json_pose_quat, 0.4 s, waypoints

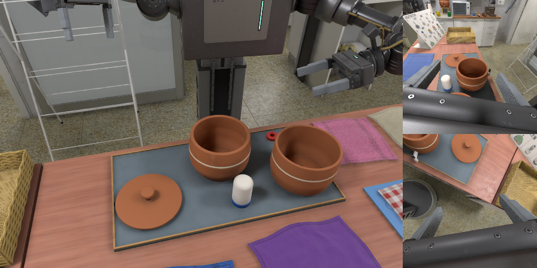R 307 -423 1237, 42 2 -91, 67 -68 29, 110. L 508 92 1183, -5 -96 -29, -98 11 -18, 110. Base. Camera 1084 -235 1572, -73 9 -67, 13 99 0
{"right": {"position": [0.307, -0.423, 1.237], "rotation": [0.075, 0.895, 0.392, 0.199], "gripper": 0.110}, "left": {"position": [0.508, 0.092, 1.183], "rotation": [0.391, 0.494, -0.633, 0.449], "gripper": 0.110}, "base": [0.000, 0.000, 0.000]}

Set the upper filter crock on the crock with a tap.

{"right": {"position": [0.306, -0.420, 1.239], "rotation": [0.076, 0.895, 0.392, 0.200]}, "left": {"position": [0.505, 0.095, 1.184], "rotation": [0.390, 0.494, -0.633, 0.451]}, "base": [0.022, 0.000, -0.046]}
